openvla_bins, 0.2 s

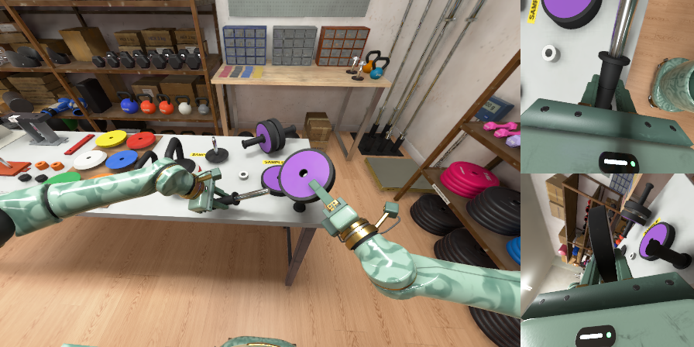R 141 35 455, -42 -65 63, 53 39 75, 26. L -117 91 596, 50 40 77, 1 88 -47, 29. Base. Head 4 45. Camera 546, 0 -71 -71

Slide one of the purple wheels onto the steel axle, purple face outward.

124 123 126 141 143 107 36 130 130 123 132 148 116 3 128 128 128 128 128
